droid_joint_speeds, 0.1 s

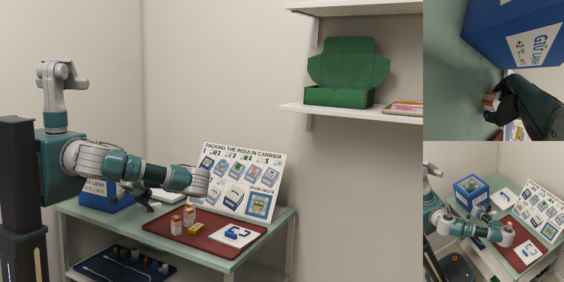R joints 69 43 -101 129 12 -68 34, 464 -31 21, 50 -30 -81, 52 85 0, 27, tips 15 18 124, 15 76 126, 7 44 74, -10 40 66, -21 39 59. Torso joints 625. Base. Camera -716 -1089 677, 83 52 -22, 54 -84 2

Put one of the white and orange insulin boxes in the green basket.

[-0.07, -0.12, -0.07, 0.05, -0.23, -0.28, 0.01, 0.72, 0.000, 0.000, 0.000, 0.000, 0.000, 0.000, 0.000, 0.000, 0.000, 0.000, 0.000, 0.000, 0.000, 0.000, 0.000, 0.000, 0.000, 0.000, 0.00]
